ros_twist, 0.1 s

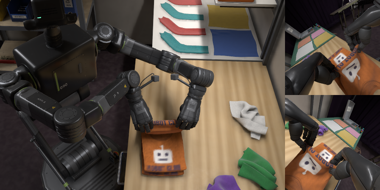R 435 116 939, 9 19 -98, 88 -48 -1, 3, tips 10 35 124, 21 51 126, 4 54 128, -13 49 123, -28 49 109. L 516 207 940, -19 -10 -98, -51 86 1, 0, tips 22 -34 124, 21 -51 126, 4 -47 126, -13 -47 122, -27 -49 109. Base. Camera 987 -480 2009, -48 48 -74, 71 70 0

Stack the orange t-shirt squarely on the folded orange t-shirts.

right_twist: {linear: {x: 0.052, y: -0.055, z: -0.059}, angular: {x: 0.00, y: 0.00, z: 0.00}}
right_gripper: {position: 0.000}
right_thumb: {thumb_x: 0.000, thumb_y: 0.000, thumb_z: 0.000}
right_index: {index_x: 0.000, index_y: 0.000, index_z: 0.000}
right_middle: {middle_x: 0.000, middle_y: 0.000, middle_z: 0.000}
right_ring: {ring_x: 0.000, ring_y: 0.000, ring_z: 0.000}
right_little: {little_x: 0.000, little_y: 0.000, little_z: 0.000}
left_twist: {linear: {x: 0.053, y: -0.051, z: -0.062}, angular: {x: 0.00, y: 0.00, z: 0.00}}
left_gripper: {position: 0.000}
left_thumb: {thumb_x: 0.000, thumb_y: 0.000, thumb_z: 0.000}
left_index: {index_x: 0.000, index_y: 0.000, index_z: 0.000}
left_middle: {middle_x: 0.000, middle_y: 0.000, middle_z: 0.000}
left_ring: {ring_x: 0.000, ring_y: 0.000, ring_z: 0.000}
left_little: {little_x: 0.000, little_y: 0.000, little_z: 0.000}
cmd_vel: {linear: {x: 0.000, y: 0.000}, angular: {z: 0.00}}
